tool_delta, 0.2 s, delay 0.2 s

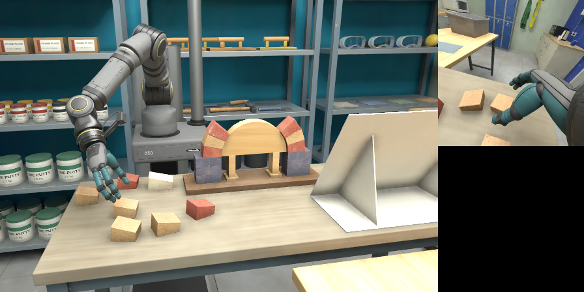R -225 317 705, 53 85 -1, -1 0 -100, 70, tips 13 -2 104, 18 81 105, 4 81 106. Base. Camera 423, 0 30 95, 100 1 0

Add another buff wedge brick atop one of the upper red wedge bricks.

R453531516499502501501t500500500i500500500 B500500500
